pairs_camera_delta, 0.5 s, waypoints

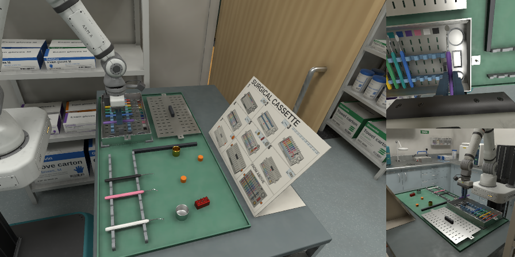R -282 -32 923, -9 80 59, 29 59 -75, 8. Base. Camera 640, 10 -79 -60

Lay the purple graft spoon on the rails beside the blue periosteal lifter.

position x=-27 y=-39 z=+87 rotation rx=+0.4 ry=-0.1 rz=+0.1 grip=-8 | base forward=+0 left=+0 turn_left=+0.0
